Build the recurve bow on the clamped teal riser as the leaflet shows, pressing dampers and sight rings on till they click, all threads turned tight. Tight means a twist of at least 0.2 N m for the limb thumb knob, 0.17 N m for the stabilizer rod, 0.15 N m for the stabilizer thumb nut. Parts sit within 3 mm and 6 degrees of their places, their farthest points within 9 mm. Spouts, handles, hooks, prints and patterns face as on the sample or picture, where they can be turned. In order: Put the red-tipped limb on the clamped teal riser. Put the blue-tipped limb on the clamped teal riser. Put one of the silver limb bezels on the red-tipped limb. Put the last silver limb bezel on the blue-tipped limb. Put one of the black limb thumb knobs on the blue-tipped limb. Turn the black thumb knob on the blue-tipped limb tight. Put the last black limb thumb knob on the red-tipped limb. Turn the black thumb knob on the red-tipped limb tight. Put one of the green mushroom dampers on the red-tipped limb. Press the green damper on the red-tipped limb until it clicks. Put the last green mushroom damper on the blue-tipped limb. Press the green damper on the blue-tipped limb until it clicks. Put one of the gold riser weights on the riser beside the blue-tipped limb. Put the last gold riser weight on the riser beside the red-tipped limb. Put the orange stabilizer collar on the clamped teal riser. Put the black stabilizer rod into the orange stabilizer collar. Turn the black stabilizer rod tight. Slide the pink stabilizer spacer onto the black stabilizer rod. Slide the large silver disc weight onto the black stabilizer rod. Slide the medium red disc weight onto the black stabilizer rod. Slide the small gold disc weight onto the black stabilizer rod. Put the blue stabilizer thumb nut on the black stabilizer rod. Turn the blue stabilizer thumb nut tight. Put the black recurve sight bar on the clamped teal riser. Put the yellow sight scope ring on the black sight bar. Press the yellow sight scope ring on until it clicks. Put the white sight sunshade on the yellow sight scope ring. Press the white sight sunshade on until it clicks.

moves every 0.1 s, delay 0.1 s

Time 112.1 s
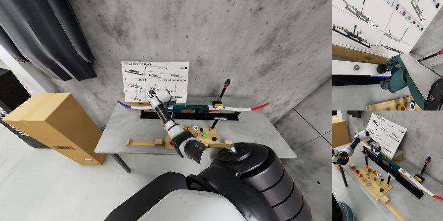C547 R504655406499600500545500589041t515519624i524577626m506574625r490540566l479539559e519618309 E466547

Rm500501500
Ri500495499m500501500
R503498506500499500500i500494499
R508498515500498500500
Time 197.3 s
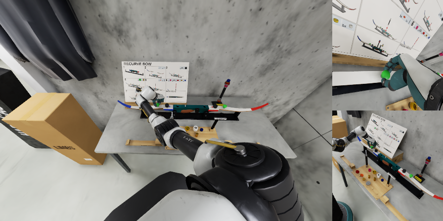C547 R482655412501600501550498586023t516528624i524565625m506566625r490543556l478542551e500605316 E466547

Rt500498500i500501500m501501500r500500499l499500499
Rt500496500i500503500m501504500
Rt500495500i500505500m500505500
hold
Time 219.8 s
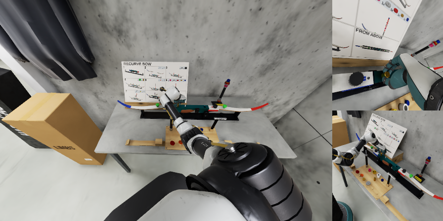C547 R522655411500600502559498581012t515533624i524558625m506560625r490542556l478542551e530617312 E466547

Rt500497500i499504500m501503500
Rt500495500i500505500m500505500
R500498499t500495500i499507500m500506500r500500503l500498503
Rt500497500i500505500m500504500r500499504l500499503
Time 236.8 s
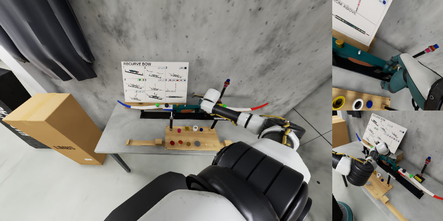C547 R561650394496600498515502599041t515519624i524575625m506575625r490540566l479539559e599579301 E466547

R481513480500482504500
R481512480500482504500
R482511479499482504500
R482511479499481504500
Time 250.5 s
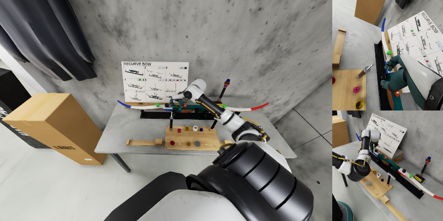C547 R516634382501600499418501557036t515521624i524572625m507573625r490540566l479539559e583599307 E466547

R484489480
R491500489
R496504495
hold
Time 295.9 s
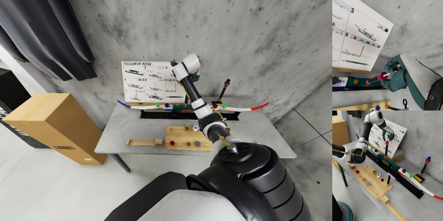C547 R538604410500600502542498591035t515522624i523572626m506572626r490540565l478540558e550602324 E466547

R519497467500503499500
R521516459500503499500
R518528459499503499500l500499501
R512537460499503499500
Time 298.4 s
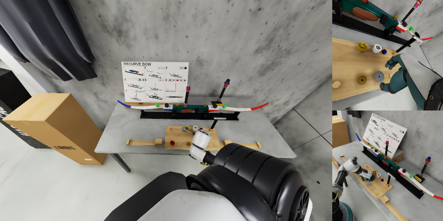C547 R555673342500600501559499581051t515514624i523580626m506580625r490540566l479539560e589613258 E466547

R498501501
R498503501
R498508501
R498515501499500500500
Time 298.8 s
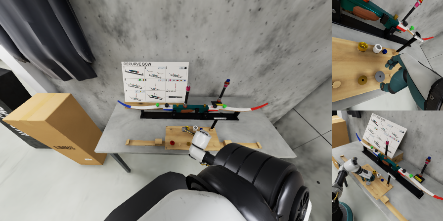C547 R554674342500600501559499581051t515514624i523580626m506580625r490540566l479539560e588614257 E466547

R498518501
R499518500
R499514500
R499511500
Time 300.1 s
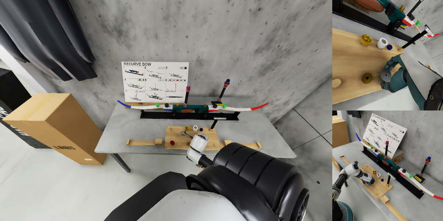C547 R554684342500600500559500581043t515519624i523575626m506577625r490540566l478539559e581620254 E466547

Rt500504500i500498500m500495500
Rt501505499i500497499m500499499
Rt501511498i500494499m500497499r500500498l500501498
Rt501517496i499491498m500494498r500500497l500500497
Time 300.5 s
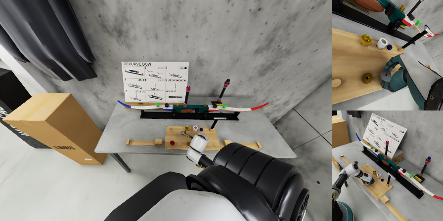C547 R554684342500600500559500581037t515520625i524572626m506573625r490540566l479539559e581620254 E466547

Rm500493498r500500497l501500497
R499496500t502516497i499490498m500492498r500500497l501501498
R499491500r500500497l501501498
R499481502r500500497l500500498
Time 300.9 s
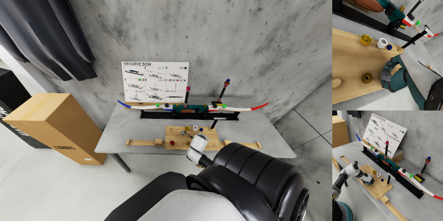C547 R554683342500600500559500581035t515522624i524571626m506572625r490540562l479540556e581620254 E466547

R498469505r500500497l500500498
R496458510
R494451518t501517496r500501497l500501498
R491448526
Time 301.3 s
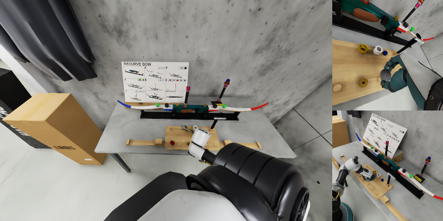C547 R554670345500600500559500581035t515521624i524571626m506572625r490540559l479540553e588615260 E466547

R490449532500500499500
R489450534t502517496r499501499l500501499
R489452535
R489452536
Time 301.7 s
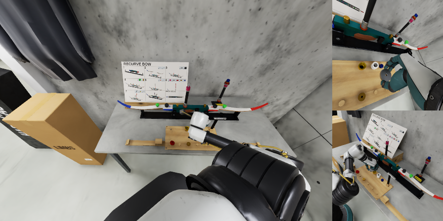C547 R550650357501600500559500581035t515521624i524571626m506572625r490542557l478541551e595603280 E466547

R490453535501499500500r500501499
R490452535
R490452536
R490453537501499500500
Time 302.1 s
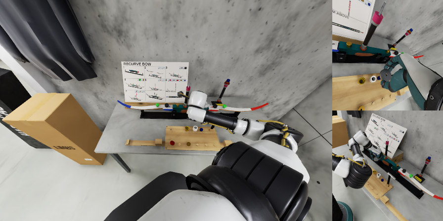C547 R547631372501600501558499581035t515521624i524571626m506572625r490542556l478542551e596588299 E466547

R490454537
R490454537502499499500
R490455538
R489456539
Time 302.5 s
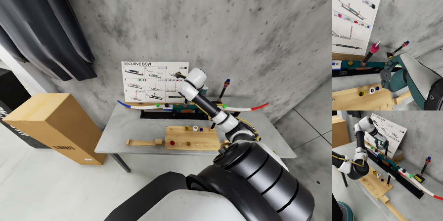C547 R544612387501600502557498582035t515521624i524571626m506572625r490543556l478542551e577603309 E466547

R488458541
R487465541501501500500
R487477539500502500500
R489490530500502499500
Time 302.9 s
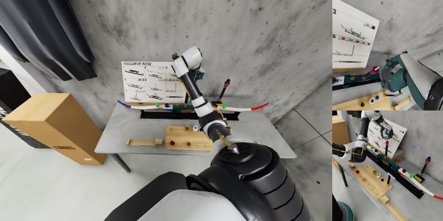C547 R540597404500600501558499582035t515521624i524571626m506572625r490543556l478542551e550602324 E466547

R493502517
R498507505
R501505499
hold
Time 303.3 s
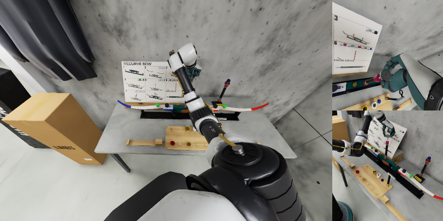C547 R537599411501600501559499581035t515521624i524571626m506572625r490543556l478542551e540599328 E466547

hold
hold
hold
hold
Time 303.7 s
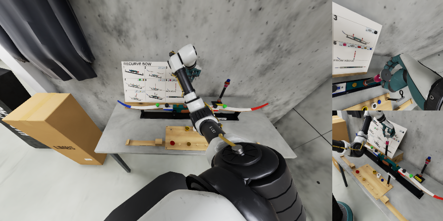C547 R537599411501600501559498581035t515521624i524571626m506572625r490543556l478542551e540599328 E466547

R500500498
R501503499
R501505499t503517497i498490498
R500505499
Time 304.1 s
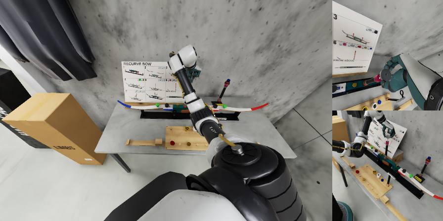C547 R538600411501600501559498581035t515521624i524571626m506572625r490543556l478542551e540599328 E466547

R499505498
R499504498499500500500
hold
R499499499500500500500
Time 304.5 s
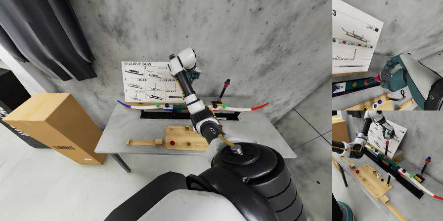C547 R538603411501600500559499581035t516521625i524571626m506572625r490543556l478542551e540601327 E466547

hold
hold
R499501499t502519495m500492498
R499505499
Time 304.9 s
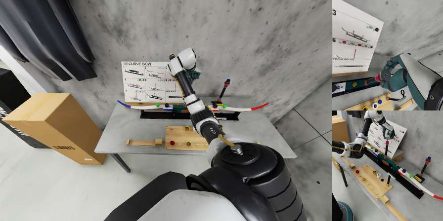C547 R538603411501600501559499581035t516521625i524571626m506572625r490543556l478542551e540601327 E466547

R499510498i499489497
R499513498t502520495
R500511499t502522494i498488497m500490497
R500507499t502517496i498490498m500492498
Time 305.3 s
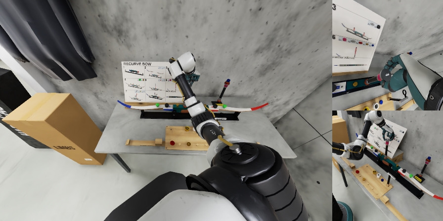C547 R537608411501600501559499581035t515522624i524571626m506572625r490543556l478542551e542603325 E466547

Rt501506499i500497499m500497499
R499500498t500499500i500501500m500501500
Rt500497500i500503500m500503500
Rt500496500i500505500m500505500
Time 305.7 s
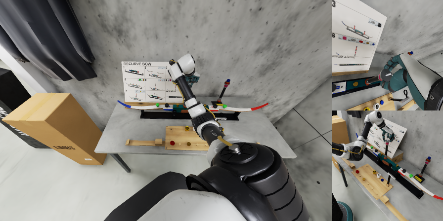C547 R538610411501600501559499581039t515519625i524573626m506574625r490543556l478542551e542604324 E466547

Rt500495500i500506500m500506500r500500503l500500503
Rt500497500i500504500m500503500r500499504l500499503
Rt500499500r500498507l501498506
R500497499m500499500l500499503
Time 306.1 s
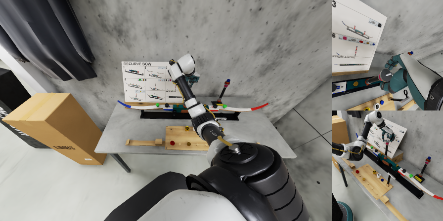C547 R537610411501600501559499581048t515515624i524578626m506579625r490541561l478540555e542604325 E466547

R500493499r500501503l500500503
R500486498t500501500r500500502l500500502
R499475496r500500502
R497467493500498501500t500501500i500499500r500499502l501499502
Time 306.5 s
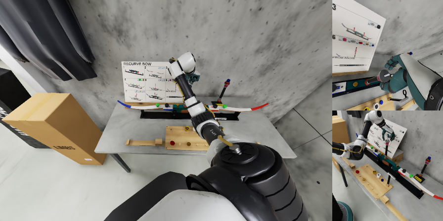C547 R537605411501600501559499581047t515516625i524578626m506578625r490541565l478540558e541602326 E466547

R491469481501492502500t500506499i500496499m500497499r500499500l501499501
R486479468502487504500t500501500i500499500m500499500r500500501
R483495460501483505500
R482510459501482506500i500501500
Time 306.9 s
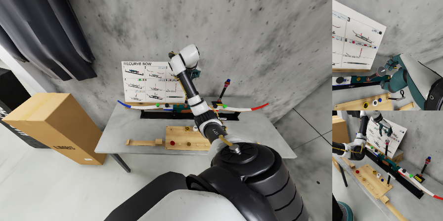C547 R533597400496600503545499589044t515518624i524577626m506577625r490540566l479539559e549603324 E466547

R483524461500483506500
R483534463499483506500
R484540465499484506500
R485543467499485507500
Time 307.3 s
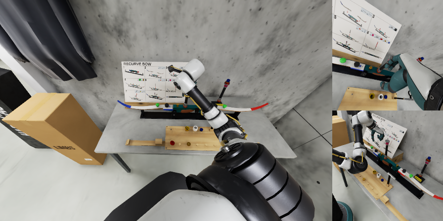C547 R526610386489599501523501597045t515517625i524576625m506577625r490541566l479539559e573604311 E466547

R486545468498485507500
R487546469498485506500
R488546470498484506500
R489546470498484507500
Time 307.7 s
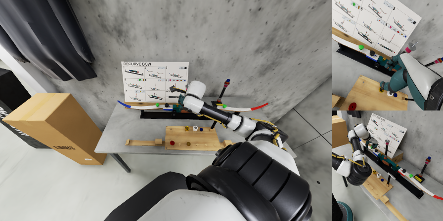C547 R521626375482598497505504600045t515517625i524577625m506577625r490541566l479539559e591593303 E466547

R491547470498483507500
R493547469499483507500
R495547469499483507500
R496546469499483507500
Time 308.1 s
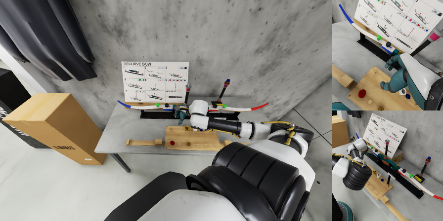C547 R519645362475596490480505598045t515517625i524577625m506577625r490541566l479539559e600585296 E466547

R495545470499483507500
R494545472499485506500
R493542479500489504500
R491536485500493502500
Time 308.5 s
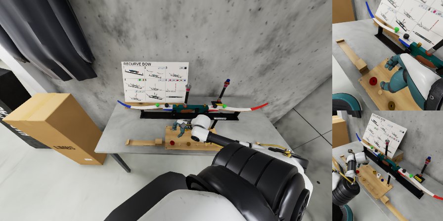C547 R517664350469593482459504591045t515517625i524577625m506577625r490541566l479539559e597600281 E466547

R492524491500496501500
R494515495
R497507498
hold
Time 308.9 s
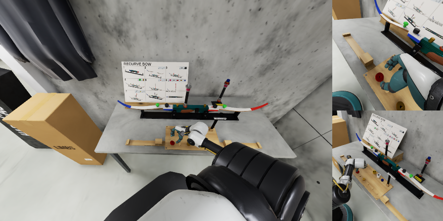C547 R514674346468593481454503589045t515517625i524577625m506577625r490541566l479539559e589612272 E466547

hold
hold
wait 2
R498500501
R498500502
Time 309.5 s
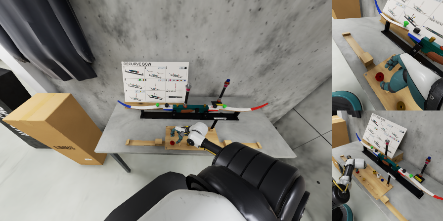C547 R514674346469593481454503589045t515517625i524577625m506577625r490541566l479539559e589613271 E466547

hold
hold
hold
R497504499499500500500
R495510498
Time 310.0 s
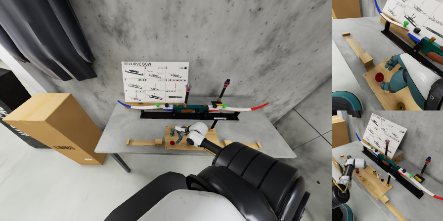C547 R514675347469593480454503589045t515517625i524577625m506577625r490541566l479539559e587614271 E466547

R493516496498500501500
R492519496498500501500
R493518496
R494513497
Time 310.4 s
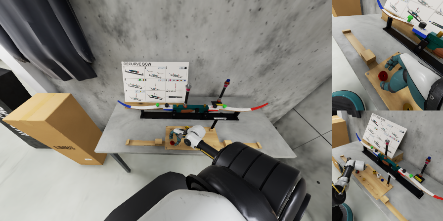C547 R512681345467592478454505589045t515517625i524577625m506577625r490541566l479539559e582618269 E466547

R496507498
R498502499
hold
Rt500506500i500494500m500494500
Rt500502500i500499500m500499500
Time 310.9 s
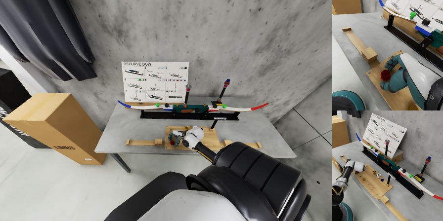C547 R511684345467592478454505589045t515517625i524577625m506577625r490541566l479539559e579621267 E466547

Rt500507499i500497500m500497499r500500499l500500499
Rt501513497i499495499m500495498r500500497l500500497
Rt501516496i499492498m500492498l501500497
Rt501512497i499494499r500500497l501501497
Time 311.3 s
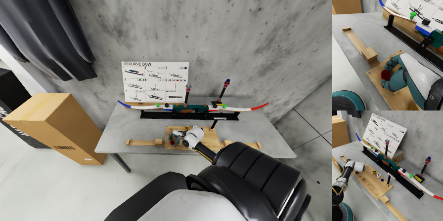C547 R511684345467592478454505589032t515525624i524572625m506572624r490541565l479539558e579621267 E466547

R499498500i500494499m500493499r500500497l501501497
R499493500r500500497
R499487500t500512497m500493498r500500497l500500498
R499476502i499494499m500492498r500500497l500500498
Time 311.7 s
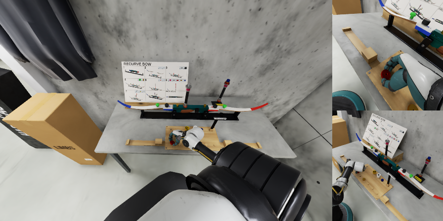C547 R511683345467592478454505589029t516527623i524570625m506571625r490540561l479540554e579621267 E466547

R500466505500500499500
R501457512501500498500r500501498l500501498
R501452519501500497500
R502451525502499496500
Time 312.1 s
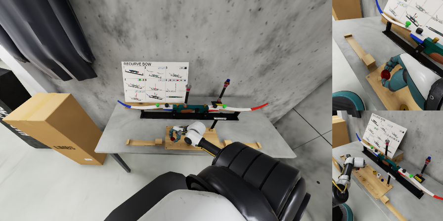C547 R511671347469593479454505589028t515527623i524569625m507571625r490541558l479540552e587614273 E466547

R503452530502499496500t501513497r499501499l500501499
R504454532503500496500
R504455533503500495500
R504455533503500495500r500501499
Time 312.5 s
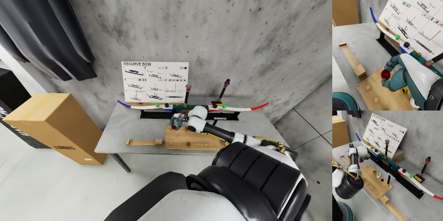C547 R513652358474595482454505589028t515527623i524569625m507571625r490542557l478542551e595598290 E466547

R504455533503500495500
R506456534503500495500
R507456534503500495500
R509456532504500495500
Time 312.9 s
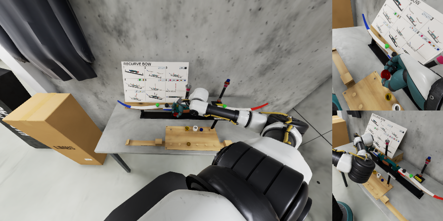C547 R516634372481597486454504589028t515527623i524569625m507571625r490543556l478542550e597580304 E466547

R510455531504500495500
R512455531504500496500
R513456530504500496500
R516457530504500495500
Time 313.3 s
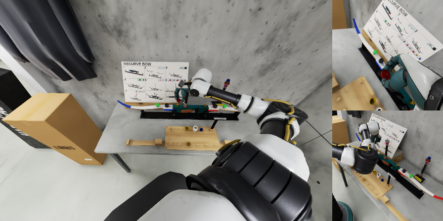C547 R521616386487599491455503589028t515527623i524569625m507571625r490543556l478542550e595574310 E466547

R517459530504500495500
R520462533505500495500
R523468534505500495500
R522481531504500496500
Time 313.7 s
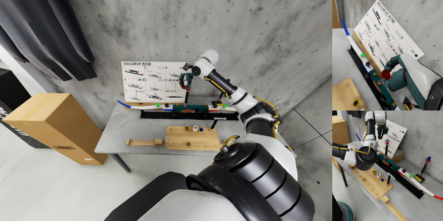C547 R530598401494600497455500589028t515527623i524569625m507571625r490543556l478542550e582583319 E466547

R518494526504500496500
R511504516
R505507506
R501505500
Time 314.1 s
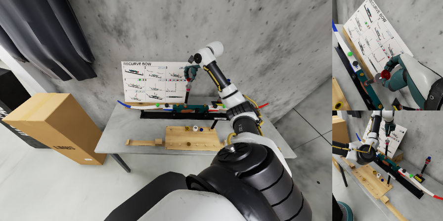C547 R537596410498600501454499589028t515527623i524569625m507571625r490543556l478542550e576586322 E466547

R500501498501501499500
hold
hold
hold
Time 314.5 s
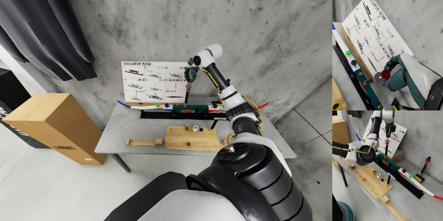C547 R537598411499600502455498589028t515527623i524569625m507571625r490543556l478542550e576586322 E466547

hold
Rt502513497m499492497
R500497498
hold
hold
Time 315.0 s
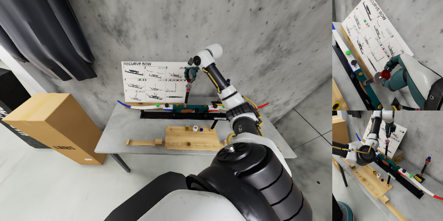C547 R537598411499600502455498589028t516527624i524569625m506570625r490543556l478542550e576586322 E466547

hold
R500502498502500501500
R499505497504500502500
R500506496503500502500
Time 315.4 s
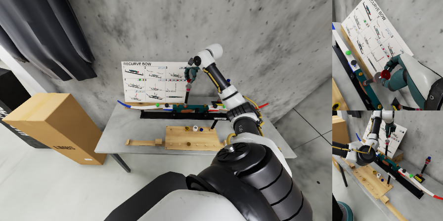C547 R538599411499600503455497589028t516527624i524569625m506570624r490543556l478542550e578586321 E466547

R499505497
R499505498
R498505499t500513497
hold
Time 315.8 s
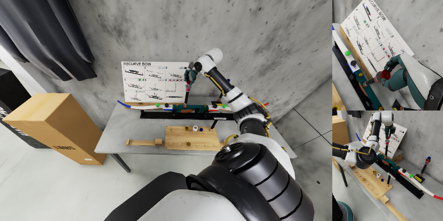C547 R537602410497600505455494589028t516527624i524569625m506570624r490543556l478542550e582585318 E466547

hold
hold
R499502499t501521493i499492498m500489496l500500501
R499506499t501525492i499489498m500487496
